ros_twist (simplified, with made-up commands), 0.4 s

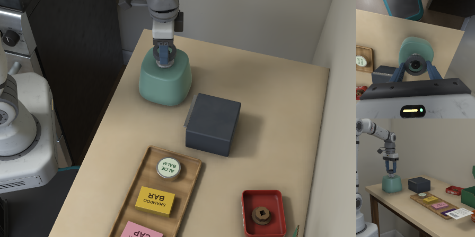R 493 13 146, 0 0 -100, 23 97 0, 56. Camera 347 -834 1077, 12 56 -82, 98 -20 0

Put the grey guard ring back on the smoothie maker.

twist: {linear: {x: 0.001, y: 0.000, z: -0.023}, angular: {x: 0.00, y: 0.00, z: 0.00}}
gripper: {position: 0.046}
